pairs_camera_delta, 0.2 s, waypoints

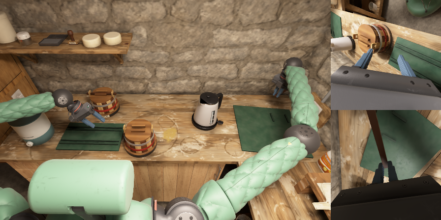R 702 -99 1158, 0 71 70, 54 59 -60, 13. L -360 67 972, 57 59 58, -82 40 40, 70. Base. Camera 1873, 0 -71 -70

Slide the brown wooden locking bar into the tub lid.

R: position x=-45 y=-17 z=-45 rotation rx=-0.1 ry=-13.3 rz=-12.9 grip=-12 | L: position x=+0 y=+0 z=-1 rotation rx=+0.1 ry=+0.0 rz=+0.0 | base forward=+0 left=+0 turn_left=+0.0
